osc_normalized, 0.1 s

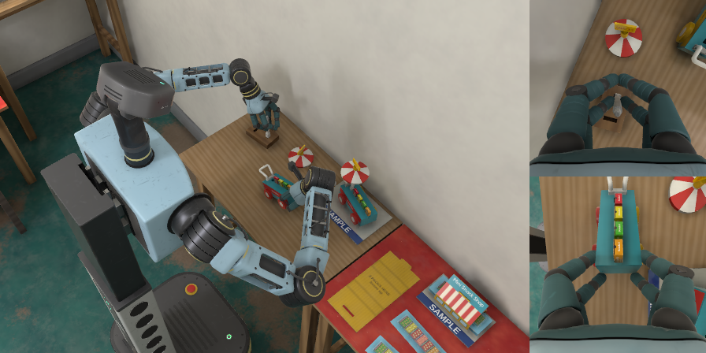R 448 -107 78, 1 44 -90, 100 -2 0, 49, tips 19 -31 130, 19 34 131, -19 27 131, -19 -25 130. L 565 152 90, 19 -44 -88, -92 -40 0, 0, tips 19 7 130, 19 -6 130, -19 -11 131, -19 11 131. Base. Camera -230 -840 1578, 35 46 -81, 78 -63 -2

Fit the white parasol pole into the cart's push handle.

[0.000, 0.000, 0.000, 0.000, 0.000, 0.000, 0.39, 0.000, 0.000, 0.000, 0.000, 0.000, 0.000, 0.000, 0.000, 0.000, 0.000, 0.000, 0.000, -0.058, -0.057, 0.068, -0.099, -0.047, -0.017, 1.00, 0.000, 0.000, 0.000, 0.000, 0.000, 0.000, 0.000, 0.000, 0.000, 0.000, 0.000, 0.000, 0.000, 0.000, 0.000]
